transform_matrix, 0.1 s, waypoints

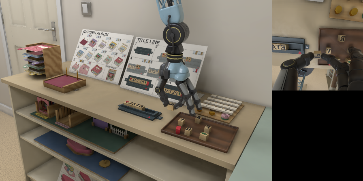R 675 -57 887, 1 0 -100, 39 -92 1, 20, tips 0 -23 175, 30 104 172, 0 20 177, -30 100 174. Camera 34 -736 1302, 53 77 -37, 83 -56 2
matrix: 0.922 0.387 0.007 0.675 0.387 -0.922 -0.005 -0.057 0.004 0.007 -1.000 0.887; gripper: 0.020; thumb: 0.000 -0.023 0.175; index: 0.030 0.104 0.172; middle: 0.000 0.020 0.177; ring: -0.030 0.100 0.174

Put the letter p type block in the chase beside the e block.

matrix: 0.664 0.748 -0.001 0.663 0.748 -0.664 -0.001 -0.020 -0.001 0.000 -1.000 0.886; gripper: 0.006; thumb: 0.000 -0.010 0.170; index: 0.030 0.101 0.174; middle: 0.000 -0.001 0.168; ring: -0.030 0.096 0.176
